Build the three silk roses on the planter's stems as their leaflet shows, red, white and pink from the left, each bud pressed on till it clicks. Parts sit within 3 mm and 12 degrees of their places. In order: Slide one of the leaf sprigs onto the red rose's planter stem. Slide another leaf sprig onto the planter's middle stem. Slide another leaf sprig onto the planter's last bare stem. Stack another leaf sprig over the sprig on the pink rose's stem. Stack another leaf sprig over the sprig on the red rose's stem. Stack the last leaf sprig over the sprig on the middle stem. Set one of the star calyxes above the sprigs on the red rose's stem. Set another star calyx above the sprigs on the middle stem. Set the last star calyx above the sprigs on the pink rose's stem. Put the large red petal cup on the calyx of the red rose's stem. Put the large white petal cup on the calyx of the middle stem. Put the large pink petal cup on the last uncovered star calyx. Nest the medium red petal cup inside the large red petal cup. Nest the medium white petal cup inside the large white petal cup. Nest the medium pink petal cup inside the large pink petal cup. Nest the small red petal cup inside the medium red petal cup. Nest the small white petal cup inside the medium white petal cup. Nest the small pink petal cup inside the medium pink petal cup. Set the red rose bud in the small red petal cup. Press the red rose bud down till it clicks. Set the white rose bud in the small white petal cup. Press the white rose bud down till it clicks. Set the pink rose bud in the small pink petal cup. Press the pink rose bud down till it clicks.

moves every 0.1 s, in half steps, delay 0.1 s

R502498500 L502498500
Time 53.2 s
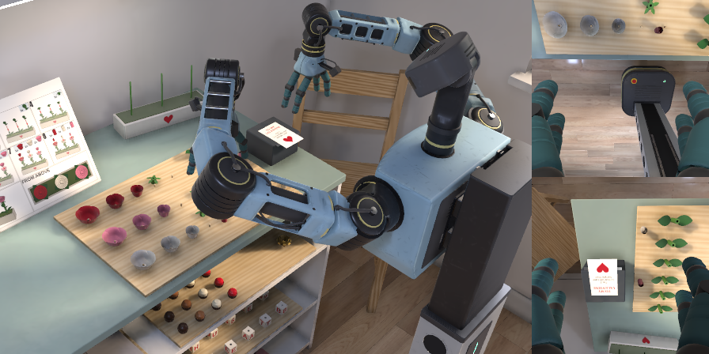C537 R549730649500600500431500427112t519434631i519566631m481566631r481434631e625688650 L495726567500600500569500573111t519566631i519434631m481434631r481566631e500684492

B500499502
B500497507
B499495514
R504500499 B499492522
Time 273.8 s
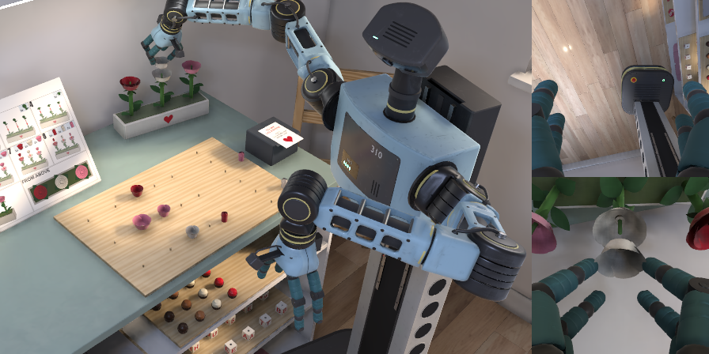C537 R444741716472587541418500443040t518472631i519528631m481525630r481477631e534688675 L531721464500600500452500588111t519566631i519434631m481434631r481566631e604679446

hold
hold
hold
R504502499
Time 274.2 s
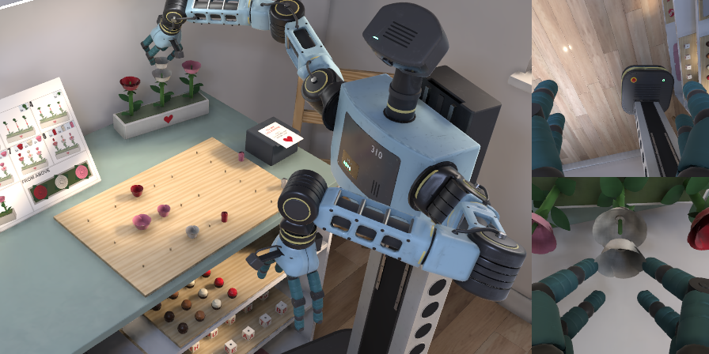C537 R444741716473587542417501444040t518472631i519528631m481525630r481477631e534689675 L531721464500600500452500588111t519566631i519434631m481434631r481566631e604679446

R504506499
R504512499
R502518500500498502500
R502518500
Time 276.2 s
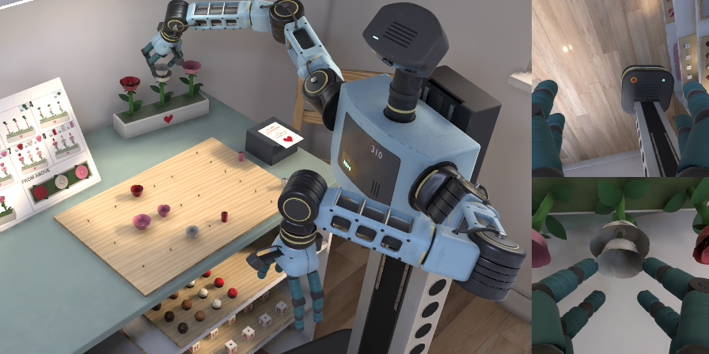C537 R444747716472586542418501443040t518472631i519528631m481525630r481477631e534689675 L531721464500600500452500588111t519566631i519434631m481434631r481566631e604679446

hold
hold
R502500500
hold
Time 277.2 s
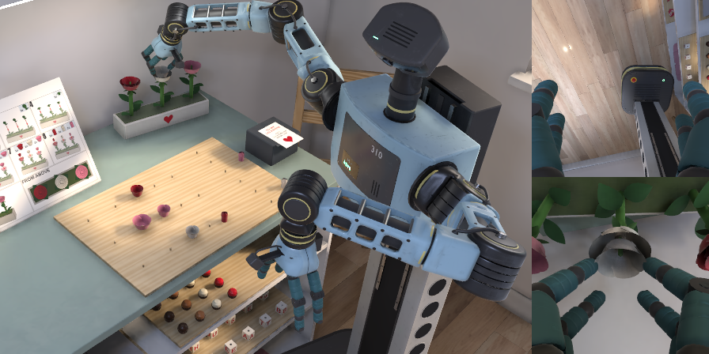C537 R444749716472586542418501443041t518472631i519529631m481526630r481476631e534689675 L531721464500600500452500588111t519566631i519434631m481434631r481566631e604679446

Rt500495500i500504500m500505500r500495500
Rt500497500i500503500m500505500r500493500
Rm500504500r500494500
Rm500503501
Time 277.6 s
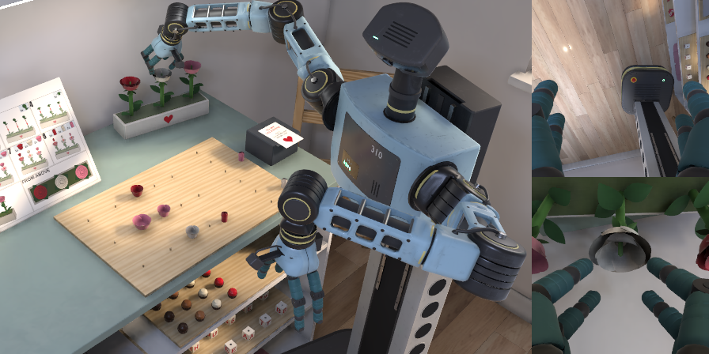C537 R444749716472586542418501443049t518467631i519533631m481531630r481469631e534689675 L531721464500600500452500588111t519566631i519434631m481434631r481566631e604679446

hold
hold
R504488489500498500500t500498500i500502500m500502500r500497500
R505478477500496500500m500502500
R504468449500488500500i500502500
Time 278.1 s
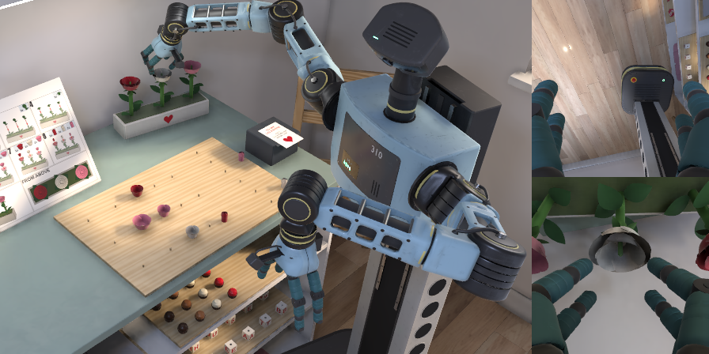C537 R444748716471586542418501443051t518466631i519533631m481533631r481466631e535688675 L531721464500600500452500588111t519566631i519434631m481434631r481566631e604679446

R506464420500482500500e529482504
R508464392500476500500e533482505
R507468374500472500500
R508472365500468500500
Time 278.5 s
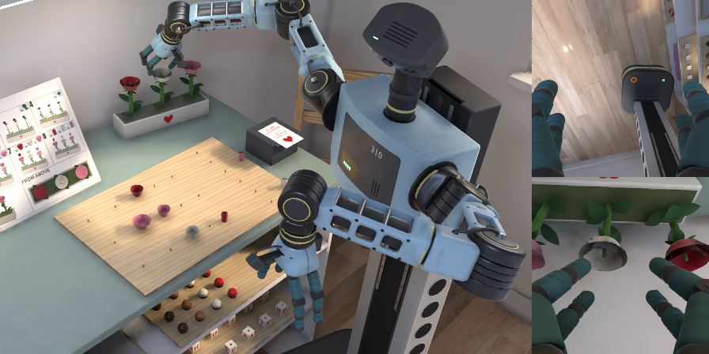C537 R445743702467586539424501434053t518465631i519535631m481534631r481465631e540685676 L531721464500600500452500588111t519566631i519434631m481434631r481566631e604679446

R508478361498468500500
R509482359498468500500
R509486357498468500500
R509488357498468498500
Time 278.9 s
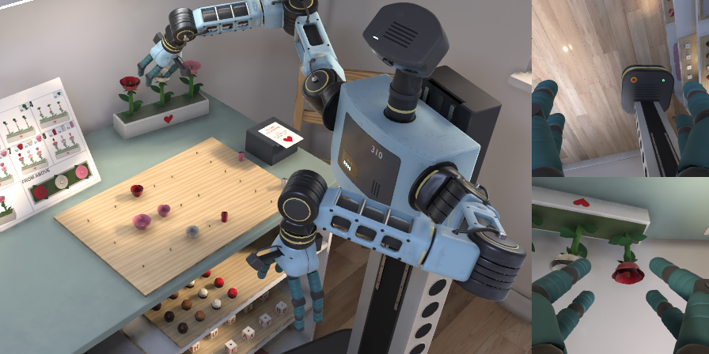C537 R445740682461586534436501423053t518465631i519535631m481534631r481465631e542683676 L531721464500600500452500588111t519566631i519434631m481434631r481566631e604679446

R509492357498466498500
R509496357498466498500
R509502357498466500500
R509506357498468500500
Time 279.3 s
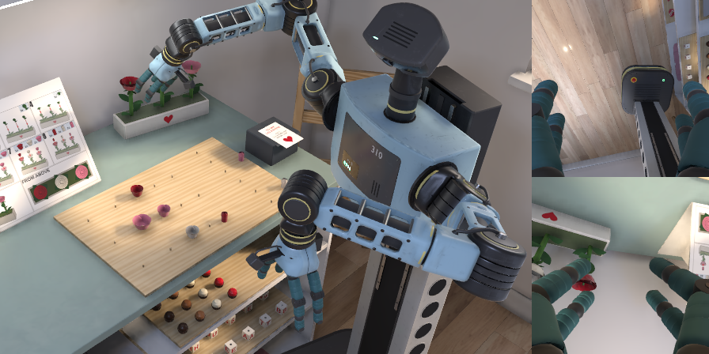C537 R446738658456586526451501413053t518465631i519535631m481535631r481465631e540684676 L531721464500600500452500588111t519566631i519434631m481434631r481566631e604679446

R509512357498468500500
R509518359498468500500
R510524361498468500500
R510532363498468500500
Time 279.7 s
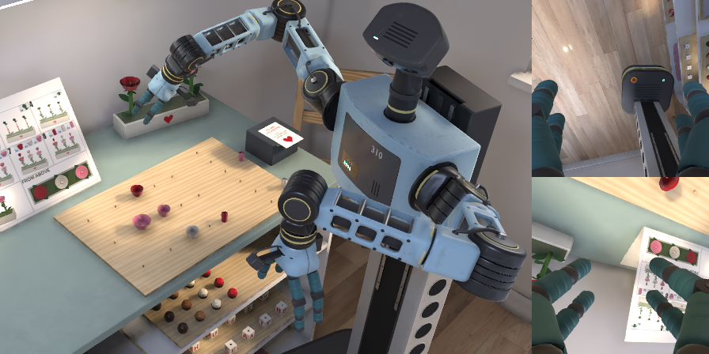C537 R446740635452586517468501405053t518465631i519535631m481535631r481465631e531689674 L531721464500600500452500588111t519566631i519434631m481434631r481566631e604679446

R510538365498468500500
R509548369498468500500
R509558373498468500500
R509574383500468500500
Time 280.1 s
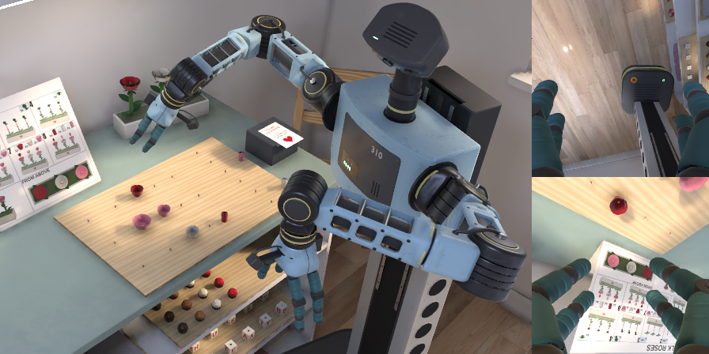C537 R447746612450586508485500401053t518465631i519535631m481535631r481465631e519701670 L531721464500600500452500588111t519566631i519434631m481434631r481566631e604679446

R510586391500468500500
R508598408498468500500e465564457
R509608424498468500500
R506606445498472500500
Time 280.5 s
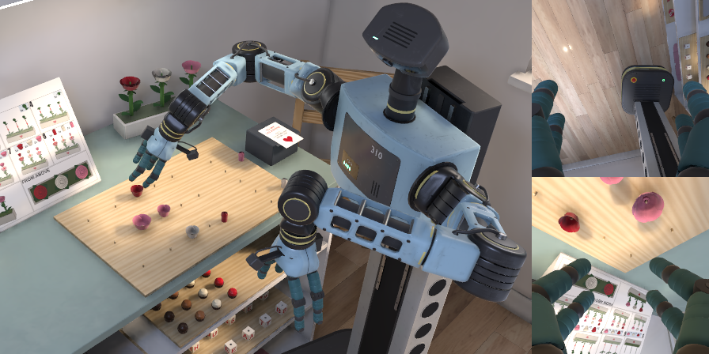C537 R448762591450587498506500400053t518465631i519535631m481535631r481465631e509716661 L531721464500600500452500588111t519566631i519434631m481434631r481566631e604678446

R507598463498476500500
R505574479
R505550491500492502500
R504526499500496502500
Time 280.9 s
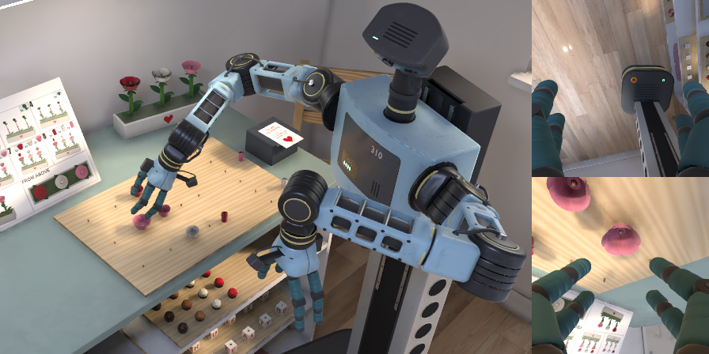C537 R448776585451587491517500402053t518465631i519535631m481535631r481465631e509721658 L531721464500600500452500588111t519566631i519434631m481434631r481566631e604678446

hold
R500502502
hold
hold
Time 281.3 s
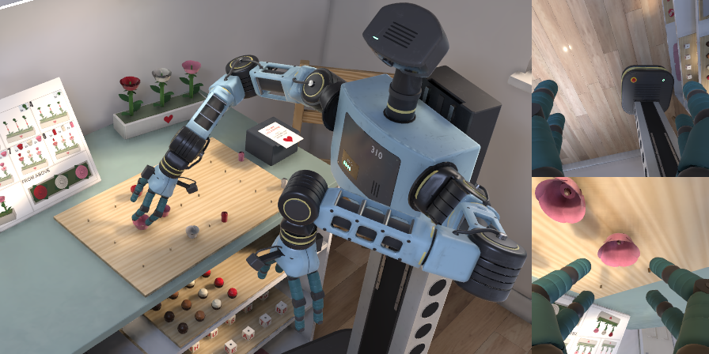C537 R448780584450586490519500402053t518465631i519535631m481535631r481465631e509722658 L531721464500600500452500588111t519566631i519434631m481434631r481566631e604678446

hold
hold
hold
R502500502
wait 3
R496504499
R490512498
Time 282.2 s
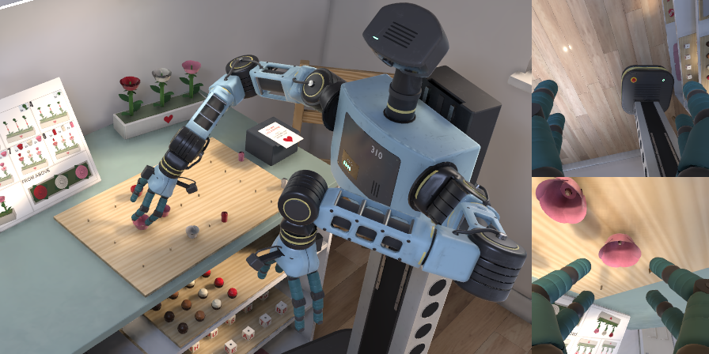C537 R448780585450586490519500402053t518465631i519535631m481535631r481465631e509722658 L531721464500600500452500588111t519566631i519434631m481434631r481566631e604678446

R483520496
R483526496
R488524498
R496518499
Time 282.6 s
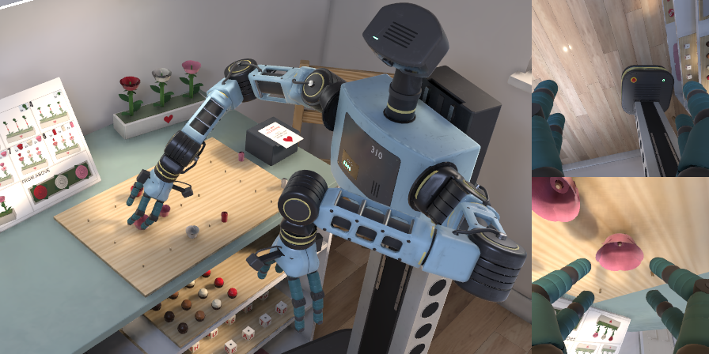C537 R445784584451586490519500402053t518465631i519535631m481535631r481465631e508724657 L531721464500600500452500588111t519566631i519434631m481434631r481566631e604678446

R500510502
hold
hold
hold
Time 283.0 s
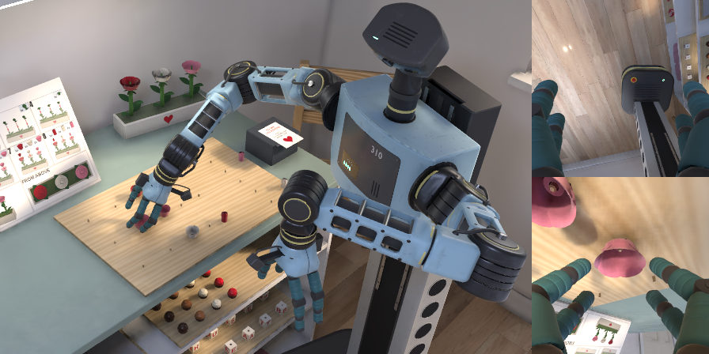C537 R445786584450586490519500402053t518465631i519535631m481535631r481465631e508725656 L531721464500600500452500588111t519566631i519434631m481434631r481566631e604678446

Rt500506500i500494500m500494500r500506500
Rt500501500i500498500m500498500r500502500
Rt500502500i500497500m500497500r500503500
Rt500505500i500495500m500495500r500505500
Rt500505500
Rt500505500i500495500m500495500r500505500
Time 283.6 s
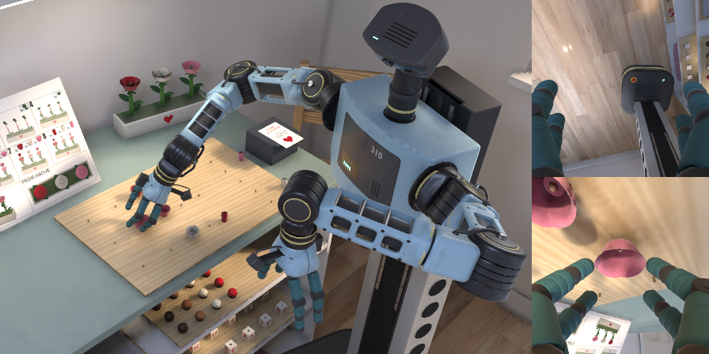C537 R445786584450586490519500402043t518471631i519530631m481530631r481470631e508725656 L531721464500600500452500588111t519566631i519434631m481434631r481566631e604678446

Rt501500500i500499500m500495500r500505500
Rt500501500i500498500m500499500r500501500
Rt500502500i500496499m500498499r500501500
Rm500498499
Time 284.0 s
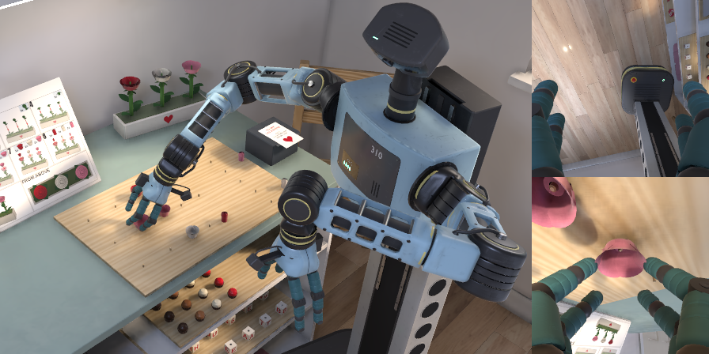C537 R445786584450586490519500402042t519471631i519529631m481525631r481474631e508725656 L531721464500600500452500588111t519566631i519434631m481434631r481566631e604678446

hold
Rr500501500
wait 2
R502492500
R502482502
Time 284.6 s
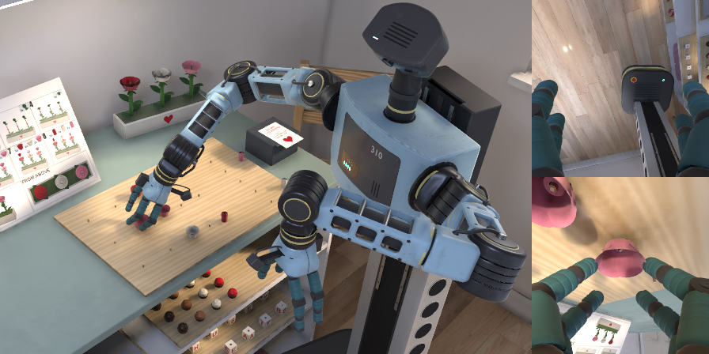C537 R445785584450586490519500402041t518472631i519529631m481524630r481475631e508725656 L531721464500600500452500588111t519566631i519434631m481434631r481566631e604678446

R501464506500502500500
R500448516500506500500
R496436541500512500500
R492430566500520500500
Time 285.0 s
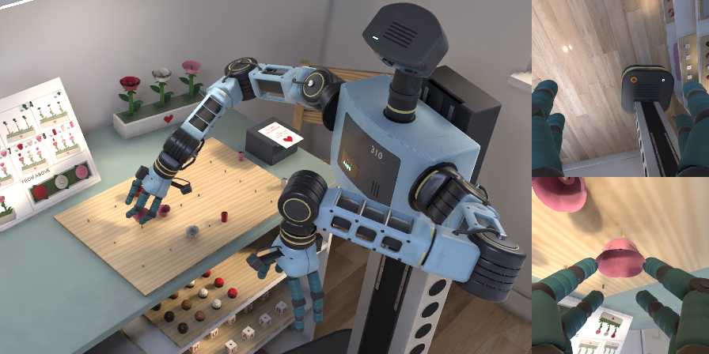C537 R445780586450586491517500401041t518472631i519529631m481524630r481475631e508723657 L531721464500600500452500588111t519566631i519434631m481434631r481566631e604678446

R488432593500528500500
R484436610500532500500
R484442622500536500500
R484446626502536500500
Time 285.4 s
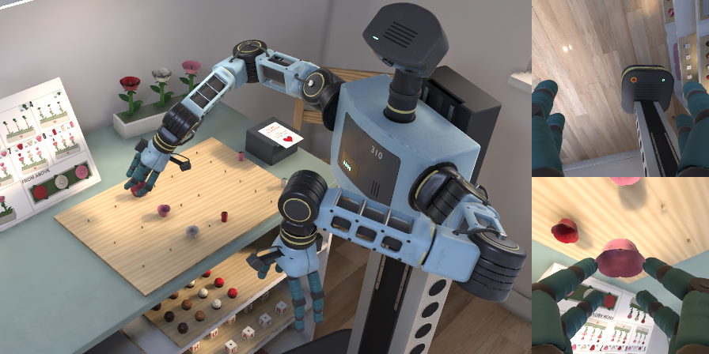C537 R442768604449586500499500400041t518472631i519529631m481524630r481475631e514710666 L531721464500600500452500588111t519566631i519434631m481434631r481566631e604679446

R489448629502536500500
R493450630502536500500
R497452632500536500500
R502452633500536500500e554436522
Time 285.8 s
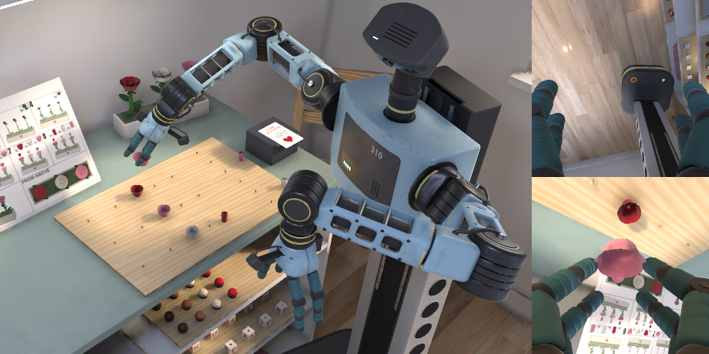C537 R441760623450586510481500402041t518472631i519529631m481524630r481475631e520700670 L531721464500600500452500588111t519566631i519434631m481434631r481566631e604679446

R508454634502538500500
R514456633502538500500
R518460633502538500500
R522460632502536500500
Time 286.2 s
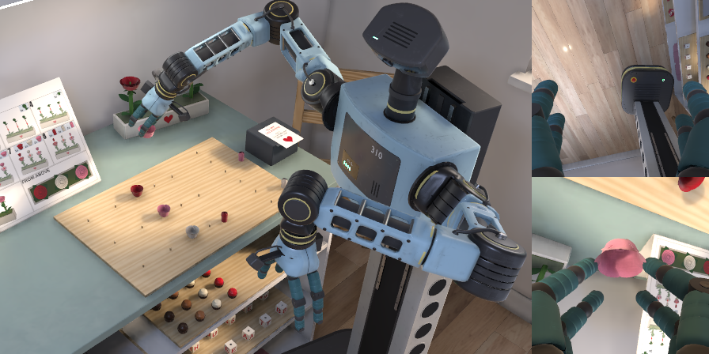C537 R442753645454586520461500408041t518472631i519529631m481524630r481475631e530689674 L531721464500600500452500588111t519566631i519434631m481434631r481566631e604679446

R528462631502536500500
R532462633502536500500
R536466632502536500500
R540466632500536500500
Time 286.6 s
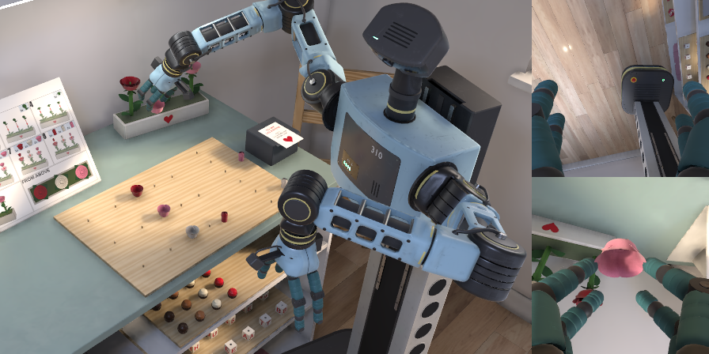C537 R447746670460586530441501419041t518472631i519529631m481524630r481475631e541680675 L531721464500600500452500588111t519566631i519434631m481434631r481566631e604679446

R542468631500538500500
R544470631502538500500
R544474629502538500500
R544476629502536500500
